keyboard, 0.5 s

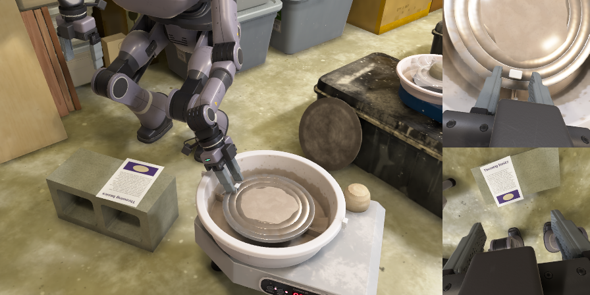R -382 570 1133, 0 100 0, -88 0 47, 94. L 33 839 925, 42 88 -23, -49 1 -87, 39. Camera 1216, 0 61 79, 100 0 0

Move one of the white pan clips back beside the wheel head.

L> a1 r4 w1 x39
